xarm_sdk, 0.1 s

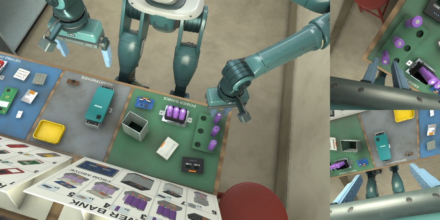R 406 -94 252, 0 0 -100, 0 -100 0, 110. L 374 294 73, 0 0 -100, 38 -93 0, 31. Base. Camera 774 196 815, -44 -8 -90, -26 97 4
right.set_servo_cartesian([405.8, -94.3, 251.8, 180.0, 0.0, 0.0])
right.set_gripper_position(850)
left.set_servo_cartesian([374.1, 294.0, 72.8, -179.8, -0.2, 22.2])
left.set_gripper_position(237)
base.move(0.0, 0.0, 0.0)

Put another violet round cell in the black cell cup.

left.set_servo_cartesian([374.1, 294.0, 63.8, -179.9, -0.3, 22.3])
base.move(-0.2, 0.2, 0.0)
